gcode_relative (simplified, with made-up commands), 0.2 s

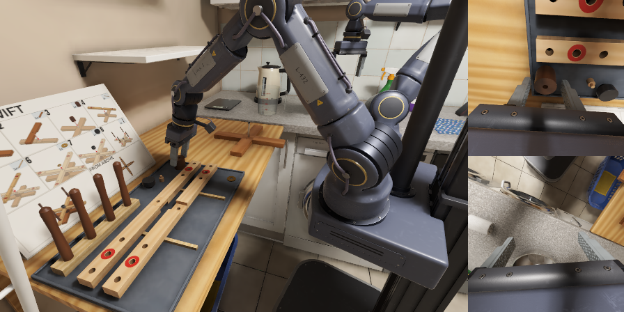R 241 -377 256, 0 0 -100, 72 70 0, 110. L 571 258 43, 24 7 -97, -26 96 0, 52. Base. Camera 30 700 401, 52 -72 -46, -81 -58 -1

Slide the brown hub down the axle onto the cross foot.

T1 G91 G1 X-0.3 Y0.0 Z0.1
T2 G91 G1 X0.9 Y-0.5 Z-4.9 A0.0 B0.2 C0.0 S12.5
